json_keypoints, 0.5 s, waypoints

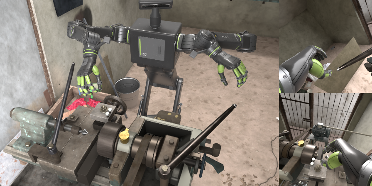R 637 -64 1268, 26 45 -86, 97 -17 20, 26, tips 15 29 124, 21 62 125, 4 78 125, -12 92 122, -27 92 108. L 441 468 1274, 18 38 -91, -40 -81 -42, 47, tips 15 -16 124, 21 -77 125, 3 -78 125, -12 -79 122, -27 -80 109. Camera 1326 412 1940, -70 -29 -66, -35 94 -4
{"right": {"points": [606.6, -117.7, 1370.4, 615.1, -60.3, 1262.9, 659.6, -68.0, 1272.2], "thumb": [15.2, 28.8, 123.9], "index": [21.0, 62.0, 125.4], "middle": [4.4, 77.8, 125.1], "ring": [-12.5, 91.6, 121.9], "little": [-26.9, 91.7, 108.3]}, "left": {"points": [419.4, 421.9, 1382.7, 427.8, 440.6, 1259.8, 454.7, 494.8, 1288.0], "thumb": [15.3, -15.9, 124.2], "index": [20.7, -77.5, 125.4], "middle": [3.5, -77.8, 125.0], "ring": [-12.4, -78.7, 121.8], "little": [-27.4, -80.3, 109.2]}}

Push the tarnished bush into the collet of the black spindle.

{"done": true}
